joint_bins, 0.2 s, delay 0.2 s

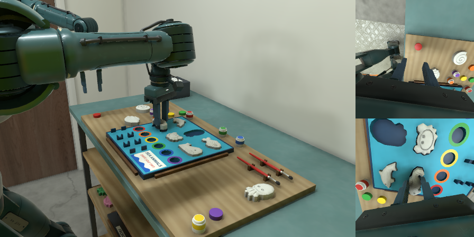R joints 90 6 -106 73 -85 76 138, 496 17 60, 0 0 -100, -95 -32 0, 30. L joints 118 62 -123 127 96 -76 139, 356 249 135, 0 0 -100, 98 -21 0, 41. Torso joints 391. Base. Camera 3 -742 431, 55 75 -38, 81 -59 1

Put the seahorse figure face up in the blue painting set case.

127 128 127 127 127 127 130 50 128 128 128 128 128 128 128 95 128 128 128 128
